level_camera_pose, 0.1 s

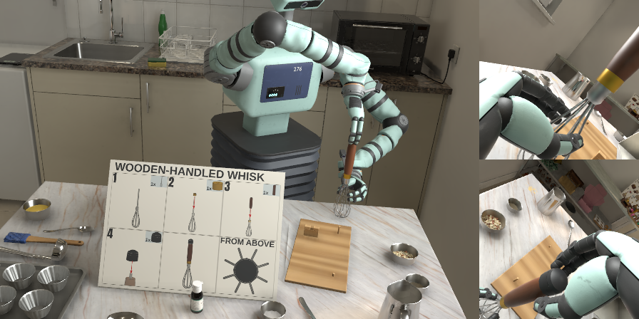R 347 520 1302, -1 100 0, -10 0 -99, 34, tips 12 16 105, 18 63 105, 3 63 105. L 350 701 1300, -69 5 -72, -72 5 69, 22, tips 13 -20 104, 18 -53 105, 3 -56 105. Base. Camera 1582, 2 42 91, 100 -5 0
R587630575499600500490500401034t500500500i500500500m500500500 L587675575431505428428505569022t500500500i500500500m500500500 B500500500

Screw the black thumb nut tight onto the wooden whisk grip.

R587630576499600500538501407034i500499500 L587675575431505428428505569007t501486497i500508498m500506498
